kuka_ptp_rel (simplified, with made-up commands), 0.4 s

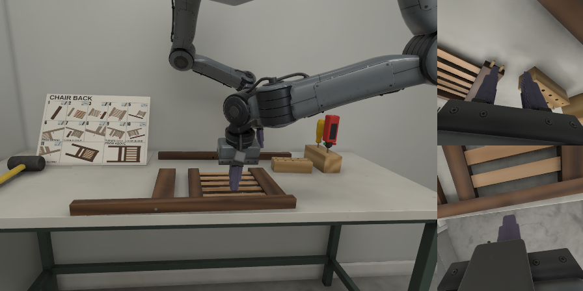R joints 29 20 -138 111 26 -70 48, -1 -24 91, 12 23 -97, 88 -47 0, 0. L joints 8 40 -33 89 -71 -30 4, 324 237 91, -9 -31 -95, 99 -12 -6, 40. Torso joints 655. Base. Camera -400 -497 349, 57 78 -25, 81 -58 4

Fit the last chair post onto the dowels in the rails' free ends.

R: PTP_REL {A1 -0.83, A2 -2.01, A3 -1.01, A4 -1.06, A5 1.43, A6 -0.94, A7 0.12}
L: PTP_REL {A1 -2.98, A2 -0.60, A3 6.10, A4 0.58, A5 1.35, A6 -8.75, A7 22.86}
L: GRIP(54.1)
